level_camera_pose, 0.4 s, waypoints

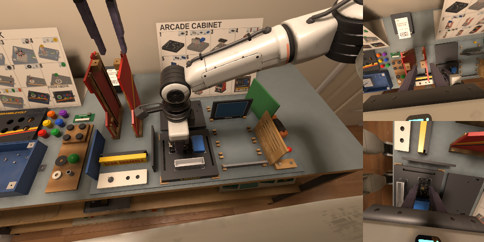R -9 486 259, 1 100 1, -10 -1 100, 38. L -181 235 408, 1 100 0, 99 -1 11, 44. Base. Head -8 54. Camera 546, 0 81 59, 100 0 0
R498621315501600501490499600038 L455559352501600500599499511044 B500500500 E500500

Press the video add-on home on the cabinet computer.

R498624315501600501490499599028 L455559352500600500599500510044 E497499
